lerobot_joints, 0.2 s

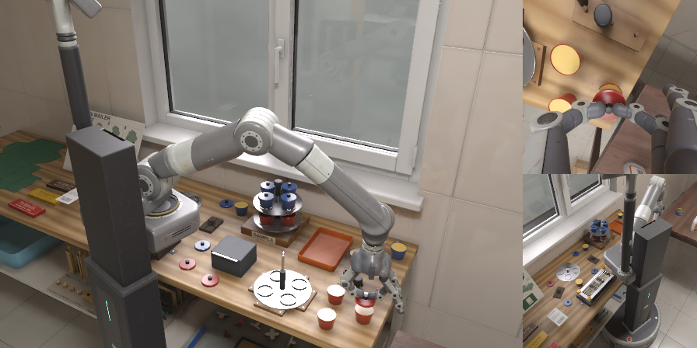R joints 68 54 9 77 -25 59 -18, 362 -583 88, 0 1 -100, 57 -82 -1, 9, tips 0 -18 157, 30 97 176, 0 14 159, -30 97 176. Torso joints 784. Base. Camera -635 -1139 1098, 62 62 -48, 70 -71 0
{"j1.pos": 68.3, "j2.pos": 53.5, "j3.pos": 9.0, "j4.pos": 77.4, "j5.pos": -25.1, "j6.pos": 58.6, "j7.pos": -17.6, "grip.pos": 6, "thumb_x.pos": 0.0, "thumb_y.pos": -18.4, "thumb_z.pos": 157.2, "index_x.pos": 30.3, "index_y.pos": 97.0, "index_z.pos": 175.6, "middle_x.pos": 0.0, "middle_y.pos": 13.6, "middle_z.pos": 159.5, "ring_x.pos": -30.3, "ring_y.pos": 97.0, "ring_z.pos": 175.5, "t1.pos": 784.4, "forward.pos": 0.0, "left.pos": 0.0, "turn_left.pos": 0.0}

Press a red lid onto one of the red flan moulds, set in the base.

{"j1.pos": 68.1, "j2.pos": 55.4, "j3.pos": 8.7, "j4.pos": 77.8, "j5.pos": -24.6, "j6.pos": 55.3, "j7.pos": -16.6, "grip.pos": 0, "thumb_x.pos": 0.0, "thumb_y.pos": -16.1, "thumb_z.pos": 155.7, "index_x.pos": 30.3, "index_y.pos": 96.2, "index_z.pos": 175.5, "middle_x.pos": 0.0, "middle_y.pos": 9.5, "middle_z.pos": 157.4, "ring_x.pos": -30.3, "ring_y.pos": 96.2, "ring_z.pos": 175.5, "t1.pos": 784.5, "forward.pos": 0.0, "left.pos": 0.0, "turn_left.pos": 0.0}
